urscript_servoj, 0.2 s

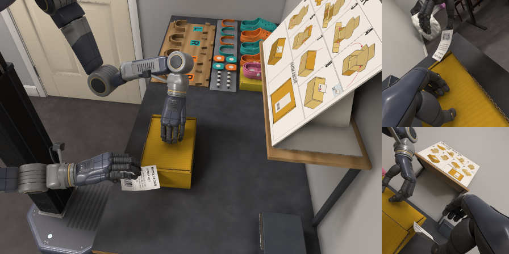R joints -63 -58 36 117 -119 -19 154, 404 -200 928, 70 26 -67, 63 23 75, 60, tips 15 5 124, 21 81 125, 4 81 125, -12 82 122, -27 83 109. L joints -26 35 21 77 26 -104 -72, 472 -1 882, -3 -1 -100, -1 100 -1, 35, tips 15 -22 125, 21 -72 125, 4 -71 125, -13 -72 122, -28 -74 109. Torso joints 601. Base. Camera 631 -633 1618, -9 67 -73, 99 16 2
servoj([-1.0961, -1.0165, 0.6247, 2.0506, -2.0842, -0.3308, 2.6847]) # right
rq_move(94) # right
set_thumb([0.015, 0.005, 0.124]) # right
set_index([0.021, 0.081, 0.125]) # right
set_middle([0.004, 0.081, 0.125]) # right
set_ring([-0.012, 0.082, 0.122]) # right
set_little([-0.027, 0.083, 0.109]) # right
servoj([-0.4611, 0.6171, 0.3625, 1.3483, 0.4559, -1.8213, -1.2612]) # left
rq_move(163) # left
set_thumb([0.015, -0.022, 0.125]) # left
set_index([0.021, -0.072, 0.125]) # left
set_middle([0.004, -0.071, 0.125]) # left
set_ring([-0.013, -0.072, 0.122]) # left
set_little([-0.028, -0.074, 0.109]) # left
set_torso([0.601])
set_base([0.000, 0.000, 0.0000])

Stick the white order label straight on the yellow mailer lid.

servoj([-1.0992, -1.0199, 0.6166, 2.0455, -2.0872, -0.3420, 2.6874]) # right
rq_move(106) # right
set_index([0.021, 0.076, 0.125]) # right
set_middle([0.004, 0.076, 0.125]) # right
set_ring([-0.012, 0.078, 0.122]) # right
set_little([-0.027, 0.079, 0.109]) # right
servoj([-0.4581, 0.6147, 0.3631, 1.3312, 0.4513, -1.8117, -1.2671]) # left
rq_move(156) # left
set_thumb([0.015, -0.022, 0.124]) # left
set_index([0.021, -0.071, 0.125]) # left
set_middle([0.003, -0.075, 0.127]) # left
